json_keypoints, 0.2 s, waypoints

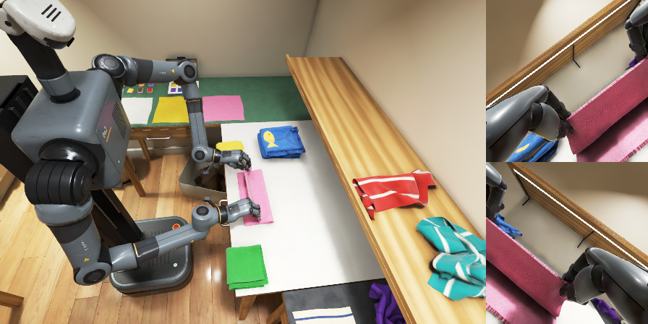R 562 -146 876, 68 8 -72, 72 8 69, 0, tips 16 39 124, 24 50 125, 6 49 125, -13 48 121. L 565 70 875, 68 -12 -72, -72 12 -69, 0, tips 14 -40 124, 24 -48 124, 6 -51 125, -13 -48 121. Base. Camera 402 -578 1721, 14 62 -77, 99 -16 5
{"right": {"points": [479.5, -155.0, 962.9, 554.5, -146.8, 869.0, 568.9, -145.1, 882.8], "thumb": [15.6, 38.5, 123.8], "index": [23.7, 50.0, 124.8], "middle": [5.6, 48.5, 125.0], "ring": [-12.6, 47.5, 121.0]}, "left": {"points": [483.5, 83.9, 961.8, 557.9, 71.2, 868.0, 572.2, 68.9, 881.8], "thumb": [13.6, -39.8, 123.5], "index": [23.6, -48.2, 124.2], "middle": [5.6, -51.5, 125.0], "ring": [-12.6, -47.8, 121.4]}, "base": [0.0, 0.0, 0.000]}

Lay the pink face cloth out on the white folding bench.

{"right": {"points": [472.6, -155.4, 951.3, 548.7, -146.7, 858.4, 562.9, -145.2, 872.4], "thumb": [23.0, 76.8, 102.8], "index": [21.8, 25.9, 113.0], "middle": [5.6, 36.6, 118.1], "ring": [-13.1, 48.2, 121.0]}, "left": {"points": [476.4, 84.0, 950.9, 552.1, 71.4, 858.1, 566.2, 69.0, 872.1], "thumb": [22.8, -77.6, 102.7], "index": [21.8, -25.5, 112.0], "middle": [5.6, -38.4, 117.9], "ring": [-12.2, -48.4, 121.3]}}
